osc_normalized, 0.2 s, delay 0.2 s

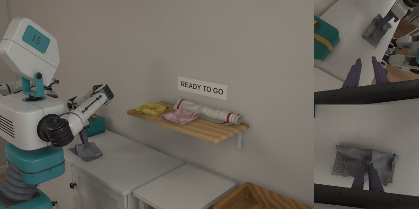R 394 139 93, 18 -1 -98, -6 -100 0, 11. L 380 397 207, 5 -53 -85, -77 -56 30, 32. Base. Camera -529 -1360 839, 68 68 -29, 71 -71 -1

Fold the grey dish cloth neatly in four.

[0.002, -0.001, -0.008, 0.000, 0.000, 0.000, 0.91, 0.000, 0.000, 0.000, 0.000, 0.000, 0.000, 0.50, 0.000, 0.000, 0.000]
